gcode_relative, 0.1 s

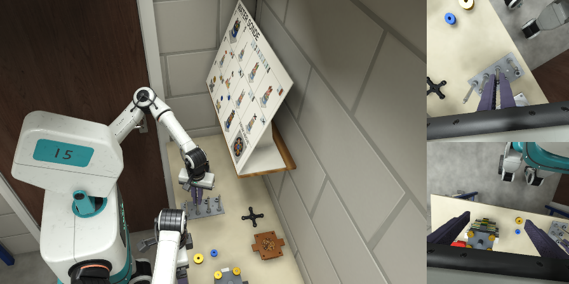R 295 -195 262, 0 0 -100, 0 100 0, 128. L 420 129 105, -1 0 -100, -89 46 1, 9. Base. Camera 280 -642 1254, 18 67 -72, 97 -25 1

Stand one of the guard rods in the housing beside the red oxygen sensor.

T2 G91 G1 X1.2 Y8.9 Z16.2 A0.0 B0.0 C0.0 S0.0
